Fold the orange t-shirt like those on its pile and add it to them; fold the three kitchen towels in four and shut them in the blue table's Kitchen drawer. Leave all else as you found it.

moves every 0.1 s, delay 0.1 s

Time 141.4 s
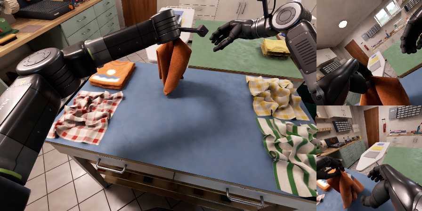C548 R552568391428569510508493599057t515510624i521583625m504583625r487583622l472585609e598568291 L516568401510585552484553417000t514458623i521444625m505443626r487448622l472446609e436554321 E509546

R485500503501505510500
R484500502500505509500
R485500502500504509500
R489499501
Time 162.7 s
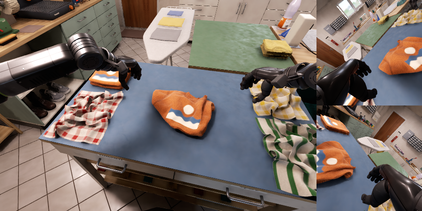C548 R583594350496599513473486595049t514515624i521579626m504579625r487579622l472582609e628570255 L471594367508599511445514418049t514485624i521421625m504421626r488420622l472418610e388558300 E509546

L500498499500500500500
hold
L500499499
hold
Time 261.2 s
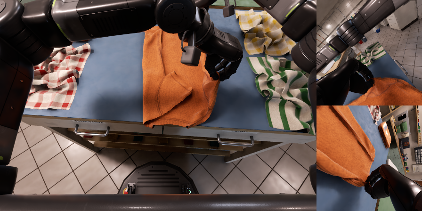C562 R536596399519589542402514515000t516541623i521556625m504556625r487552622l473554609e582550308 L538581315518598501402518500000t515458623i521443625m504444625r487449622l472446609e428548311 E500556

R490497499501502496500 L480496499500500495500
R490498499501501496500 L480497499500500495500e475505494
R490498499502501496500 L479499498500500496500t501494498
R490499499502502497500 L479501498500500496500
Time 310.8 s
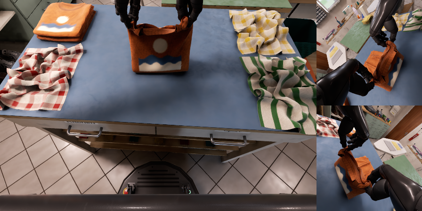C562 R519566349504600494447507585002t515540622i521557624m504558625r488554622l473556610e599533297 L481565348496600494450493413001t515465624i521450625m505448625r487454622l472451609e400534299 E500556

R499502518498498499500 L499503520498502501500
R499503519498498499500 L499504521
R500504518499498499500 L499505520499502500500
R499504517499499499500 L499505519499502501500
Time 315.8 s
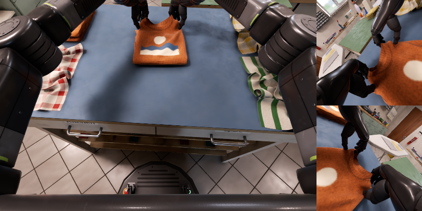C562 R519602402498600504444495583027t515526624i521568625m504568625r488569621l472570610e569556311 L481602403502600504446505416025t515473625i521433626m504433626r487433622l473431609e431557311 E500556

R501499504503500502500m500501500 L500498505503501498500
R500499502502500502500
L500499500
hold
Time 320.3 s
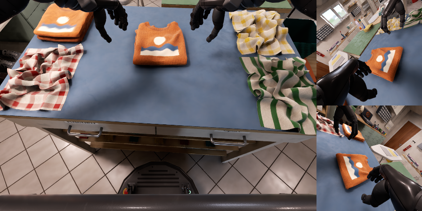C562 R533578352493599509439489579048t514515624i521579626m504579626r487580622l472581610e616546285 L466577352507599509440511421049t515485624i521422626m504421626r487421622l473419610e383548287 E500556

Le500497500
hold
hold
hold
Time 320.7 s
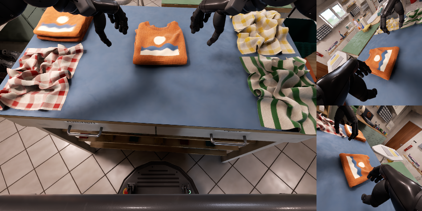C562 R533577351493599508439489578048t514515624i521579626m504579626r487580622l472581610e616545285 L466578351507599508439510421049t515485624i521422626m504421626r487421622l473419610e383547286 E500556

R492507498501502500500 L509507499502498500500
R484516499502505501500i500499500r500499500 L517516500503495499500m500501500
R479522499503506502500 L522522500503494498500
R481521500503506502500l500499499 L520521500502494498500r500501500l500501500
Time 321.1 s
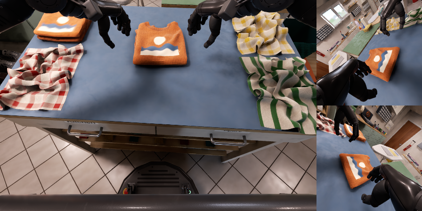C562 R529582351493599510442488580048t514515624i521579626m504579626r487579622l472581610e614547288 L470582351507599510442512419048t515485624i521422626m504421626r487421622l473419610e385549289 E500556

R483520499503506502500 L519519499503494498500
R485518499503507501500t501501500m500499500 L518519499503494499500t500499500i500501500
R487517499503506501500 L515518499503494499500
R489517499503506502500i500499500r500499500 L512517499503494498500m500501500
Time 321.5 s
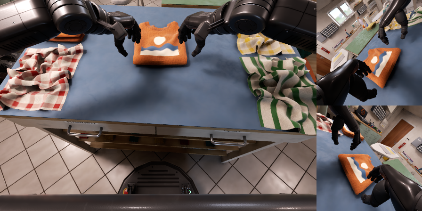C562 R522589351492599514449484585048t515515624i521578626m504578626r487579622l472580609e610551291 L478590351508599514449516415048t515485624i521422626m504422626r487422622l472420609e389554293 E500556

R492517500503506502500 L508516500503494498500
R495515499503506502500e496509503 L505515500503494499500
R497514499502504501500 L503514499502496499500
R499513499 L501513499e501506500
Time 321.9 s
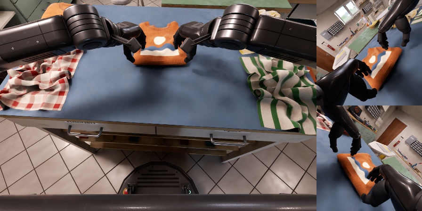C562 R520596351491598519456479588046t515516624i521577626m504578626r487578622l472580609e609555292 L481596352509598518457520412047t515484624i521423626m504423626r487422622l472420609e391559294 E500556

R500514499 L500513500
R500513500 L499513500
R500512500 L500513500
R500510500 L500511500
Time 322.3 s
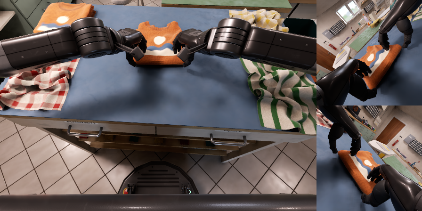C562 R519602351491598519457479588046t515516624i521577626m504578626r487578622l472580609e608558292 L481602352509598519457521412047t515484624i521423626m504423626r487422622l472420609e391561293 E500556

R500508500 L500507500
R500506500t500502500i500498500m500498500r500498500l500498500 L499505499t500498500i500502500m500502500r500502500l500502500
Rt500504500r500494500l500493500 L499502500t501495499i499503499m500502499r500507500l500507500
R500500500t500502500i500498500m500498500r500498500l500496500 L500501500t500498500i500503500m500503500r500502500l500501500
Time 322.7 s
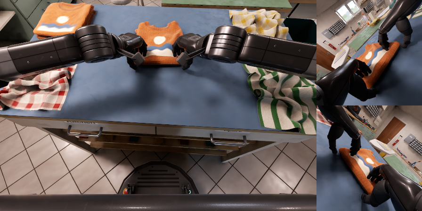C562 R519605352491598519457479588045t515517624i521576626m504577626r487577622l472579609e608560292 L481605352509598519457521412045t515483624i521423626m504423626r487423622l472421609e391562293 E500556

Rt500502500i500498500r500495500l500496500 L500500501t500498500i500502500m500501500r500505500l500504500
R500500500t500506499i500496499m500497499r500496500l500496500 Lt500495500i500503500m500502500r500504500l500504500
R500500500t500503500i500496500m500496500r500498500l500499500 L500500501t500497500i500503500m500503500r500502500l500503500
R500500501t500503500m500498500r500497500l500497500 Lt500496500m500502500r500504500l500504500
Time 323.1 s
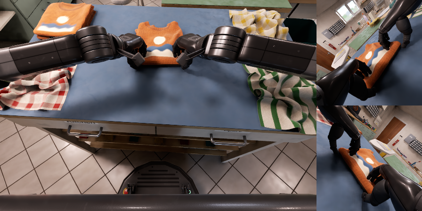C562 R519605352491598519457479588037t515522624i521573625m504574625r487571622l472573609e608560292 L481605353509598519457521412037t515479624i521427625m505426625r487429622l472427610e391563293 E500556

R500499501t500500501i500499500m500499500r500499500l501500500 L500500501t501492498i500506499m500504499r500504500l500504500
R500499501t500501500i500499500m500499500r500497500l500497500 L500500501t501486497i500508498m500505499r500505500l500505500
R500499501t500507499i500496499m500497499r500496500l500496500 L500500501i500508498
R500500502t501512497i500493499m500496499 L500500501t500492498i500506499m500504499r500503500l500503500
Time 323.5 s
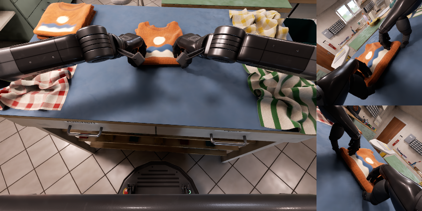C562 R519605353491598519457479588034t515523624i521571625m504572625r487569622l472571609e608560292 L481605353509598519457521412022t516469622i521433624m505431625r487433622l472431610e392563293 E500556

Rt501513497i499492499m500496499 Lt500495500i500505500m500503500r500503500l500503500
R500500501t500510498m500496500r500498500l500498500 L500499501t500497500m500503500r500503500
R500499501t500506499i500495499m500496500r500498500l500497500 L500499501t500497500i499504500m500503500r500503500l500503500
Rt500505499i500495499m500496500r500497500 L500499502t500496499i499505499m500504500r500504500l500504500
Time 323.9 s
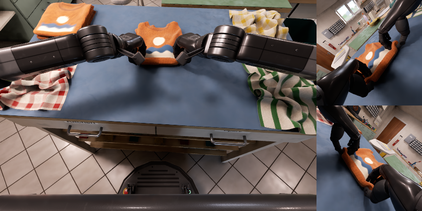C562 R519605354490598519457479588015t516536622i520564625m504567624r488565622l472567609e608560292 L481605354509598519457521412012t516463622i521437624m505434624r487436622l472434610e392563294 E500556

R501499501t500504499i500495499m500496499r500496500l501496500 L499500501t500496499i500505499m500504500
R501500501t500504499i500495499 L499500501t500496499i500505499r500503500l500503500
R500500501t500504499m500497499r500497500l500497500 L499500501t500496499i500505499m500503499r500503500
R500500501i500496499m500498500 Lt500495499l500502500
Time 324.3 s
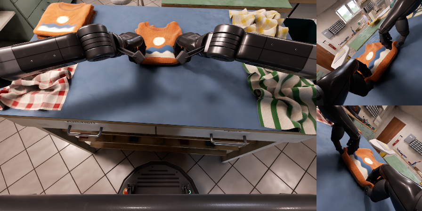C562 R519605355490598519457479588009t517539621i521561624m504564624r488562622l473563609e607560292 L481605355509598519457521412008t516461622i521439624m505438625r487440622l472438610e392563294 E500556

Ri500496499m500498500r500498500 Li500505499m499503500
Rt500504499m500498500l500499500 Lr500501500l500502500
Ri500496499 Lt500494499i500506499m500503500r500502500
Rm500498500r500499500l500499500 L500500500t500494498m500503499l500502500
Rt499505499i499495499r500498500l500499500 Lt500493498i499507498m500503499r500502500
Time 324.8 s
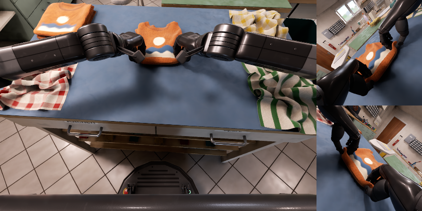C562 R519606355490598519457479588007t517539622i521561624m504562624r487560622l472561609e607560293 L481605355509598519457521412006t517461622i521440625m504440625r487444622l472442610e392563294 E500556

R500500501m500497500 L500500501i499507498m500504499r500502500l500502500
Rl500499500 Lt500492498
Rt500506498i500494499m500497499r500498500l500498500
Rm500497499 Li500507498
Lt500491497i500508498m500504499r500501500l501501500
Rt500507498i500494498m500497499
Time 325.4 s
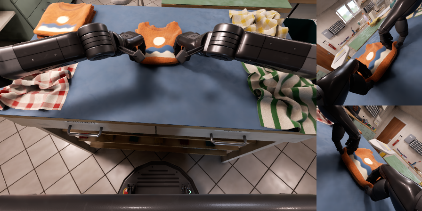C562 R519605355490598519457479588006t517539622i521559625m504560625r487556622l472558609e607560293 L481605356510598519457521412005t517461623i521441625m504441625r487446622l472445610e393563294 E500556

Rr500498499l500499500 Ll500501500
Rm500497499 Lt500490497r500501500l500501500
Li499508497m500504498
Ri499494498m500497499
Rt500508497 L499501500i499509497r500501500l500501500
Lm501504499
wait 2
R501492508501501500500 L499493508501499500500
R501485517503501501500 L499486516503499499500
R501479523504501502500 L499480522504499498500t500489496
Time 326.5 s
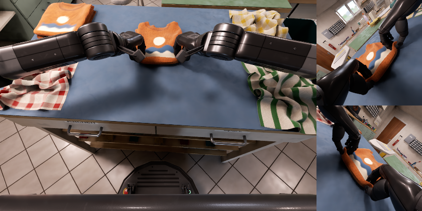C562 R520604357491598520458478588005t517540622i520559625m504560624r487556621l472558609e607559294 L481604358510598520458522412004t517461623i521441625m504442625r487448622l472446610e393562295 E500556

R500479521505501502500e497490504 L499479521504499498500m500504498
R500478520505501502500t500507498 L500477520505499498500
R500478519505501502500 L500478519505499498500e505490505
R501479519504501502500 L500479519505499498500
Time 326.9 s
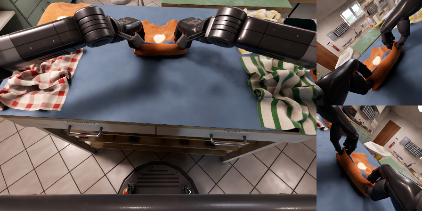C562 R519596366488596526459472587004t516540622i520559625m504560624r487556621l472558609e605556295 L481596366512596525459528413004t517461623i521441625m504442625r487448622l472446610e395559296 E500556

R501478519505501502500i500493498m500497499l500499500 L499478519505499498500
R500478518505501502500r500499500 L499479518504499498500
R500478517505501502500 L499478518504499498500
R500478517504501502500t500507497 L500478517505499498500
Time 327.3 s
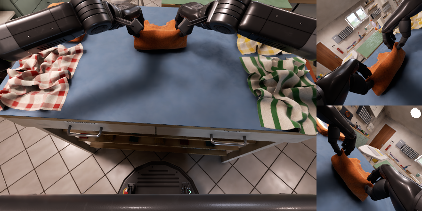C562 R519588374486594531461466585004t516540622i521559625m504560625r487555621l472557609e603554296 L481589374514594531461534414004t517461623i521441626m504442625r487448622l472446610e396556298 E500556

R500478516504501502500 L500478516505499498500
R500478516505501502500 L500478515505499498500
R501479515505501502500 L499478515505499498500
R501478514505501502500 L499478514505499498500
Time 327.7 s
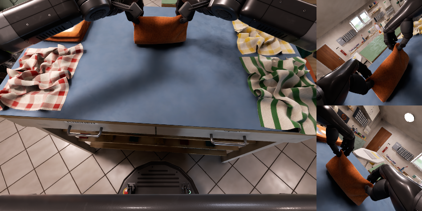C562 R519580381484592537463460584004t516540622i521559625m504560625r487555621l472557609e601552298 L481580381516592537463540416004t517461623i521441626m504442625r487448622l472446610e398555299 E500556

R501478514504501502500 L500478513504499498500
R500477513505501502500 L500478513504499498500e505491504
R500478512505501502500e496492503 L500478512505499498500
R500478511505501502500 L499478511505499498500
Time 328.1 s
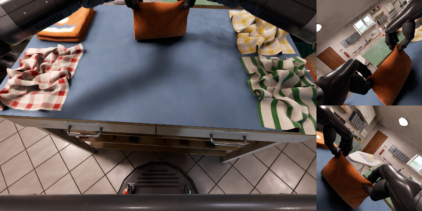C562 R520572387482589542465454582004t516540622i521559625m504560625r487555621l472557609e599550299 L481572387518589542465546418004t517461623i521441626m504442625r487448622l472446610e400551300 E500556

R500477511504501502500 L499477511505499498500
R500477510504501502500 L499477510504499498500
R500478509504501502500 L500478509504499498500
R501478508505501502500 L500478509504499498500
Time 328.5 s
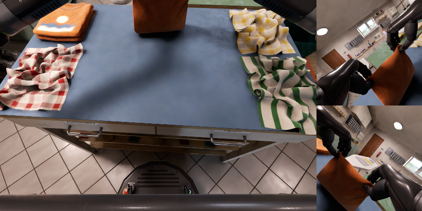C562 R520563391480586547468449580004t516540622i521559625m504560625r487555621l472557609e598547300 L481564391520586547468551420004t517461623i521441626m504442625r487448622l472446610e402549301 E500556

R501477508505501501500 L500477509505499499500
R500477508505501501500 L499477508505499499500
R500477508504501501500 L500477507505499498500
R500477507504501502500t500507498 L499477507504499498500
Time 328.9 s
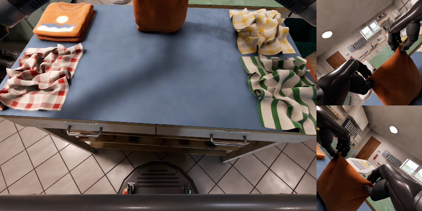C562 R520555395479583553470444577004t516540622i521559625m504560625r487555621l472557609e596545301 L481555395520583552470556423004t516461623i521441626m504442625r487448622l472446610e404547302 E500556

R500476506504501502500 L500476506504499498500e505490502
R500476506505501502500 L499476506505499499500
R501476505505501501500 L500477505505499499500
R500477505504501501500e496491501 L500477505504499499500
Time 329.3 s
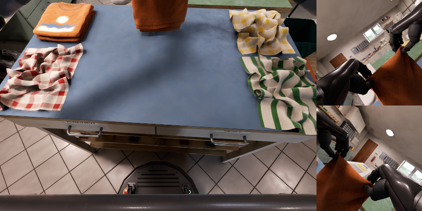C562 R520546399478579557472439574004t516540622i521559625m504560625r487555621l472557609e594543302 L481547399522579557472561426004t516461623i521441626m504442625r487448622l472446610e405544303 E500556

R500477504504501502500e495490502 L500476504504499498500
R500476504504501502500 L499476504504499498500
R500478503504501502500 L499478503504499498500
R500484501503500501500 L500484501
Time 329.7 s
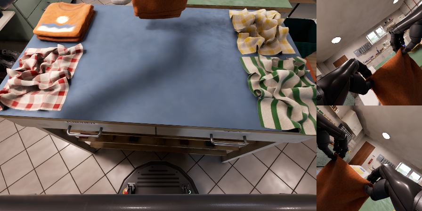C562 R520538401477576561474435571004t516540622i521559625m504560625r487555621l472557609e593539302 L481538401523576561474565429004t516461623i521441626m504442625r487448622l472446610e407541304 E500556

L500493499502500500500
L500498499
hold
R500499499
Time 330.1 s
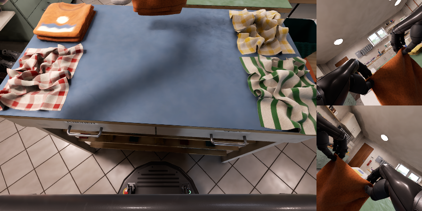C562 R520535401477574563474433570004t516540622i521559625m504560625r487555621l472557609e592539302 L481535401523574563474567430004t516460623i521441626m504442625r487448622l472446610e407541304 E500556

hold
hold
hold
hold
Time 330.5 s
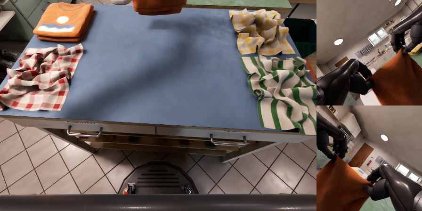C562 R520535401477574563474433570004t516540622i521559625m504560625r487555621l472557609e592539302 L481535401523574563474567430004t516460623i521441626m504442625r487448622l472446610e407541304 E500556

E500490
E500465
E500437
E500418
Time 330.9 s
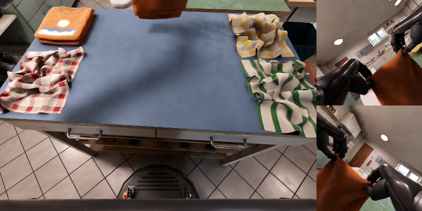C558 R520536400477574563474433570004t516540622i521559625m504560625r487555621l472557609e592540301 L481536400523574563474567430004t516460623i521441626m504442625r487448622l472446610e407542303 E500552

E500423
E500447
hold
hold
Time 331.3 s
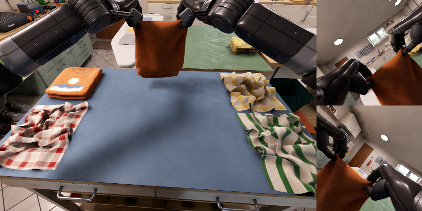C542 R519542397477574563474433570004t516540622i521559625m504560625r487555621l472557609e592546298 L481542397523574563474567430004t516460623i521441626m504442625r487448622l472446610e407548299 E500536

hold
hold
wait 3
B500505500
B501513499
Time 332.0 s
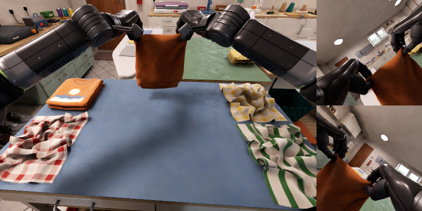C541 R519543397477574563474433570004t516540622i521559625m504560625r487555621l472557609e592547298 L481543397523574563474567430004t516460623i521441626m504442625r487448622l472446610e407548299 E500534

B502523499
B503531498
B503540498
B504548498
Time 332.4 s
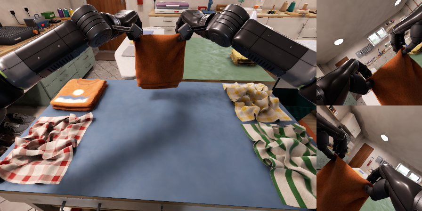C540 R519543397476574563474433570004t516540622i521559625m504560625r487555621l472557609e589546298 L480543397523574563474567430004t516460623i521441626m504442625r487448622l472446610e404549299 E500534

B504554498
B505559497
B505564496
B506568497
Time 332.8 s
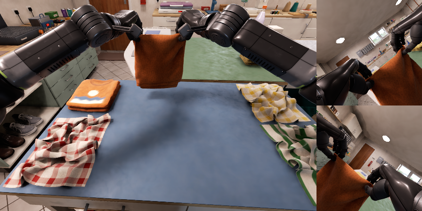C540 R519543397477574563474433570004t516540622i521559625m504560625r487555621l472557609e589547298 L481543397523574563474567430004t516460623i521441626m504442625r487448622l472446610e404548300 E500534

B506571497
B506571497
B506572496
B506570497
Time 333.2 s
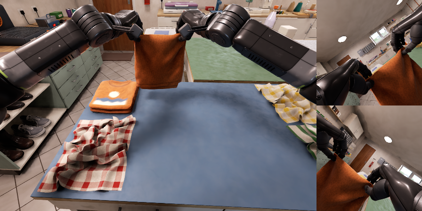C541 R519543397477574563474433570004t516540622i521559625m504560625r487555621l472557609e589547298 L481543397523574563475567430004t516460623i521441626m504442625r487448622l472446610e404548299 E500534

B505568497
B505564497
B505560496
B504555497
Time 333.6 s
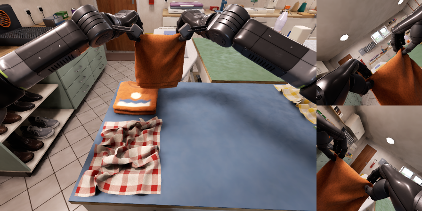C540 R520543397477574563474433570004t516540622i521559625m504560625r487555621l472557609e590547298 L481543397523574563475567430004t516460623i521441626m504442625r487448622l472446610e405548300 E500534

B504548498
B503539498
B503531498
B502523499
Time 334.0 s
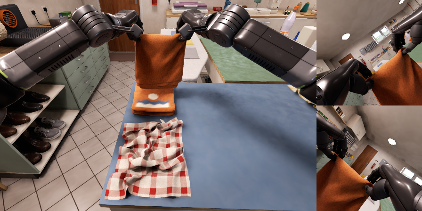C541 R520543397477574563474433570004t516540622i521559625m504560625r487555621l472557609e593547297 L481543397523574563475567430004t516460623i521441626m504442625r487448622l472446610e407548299 E500534

B501514500
hold
hold
hold
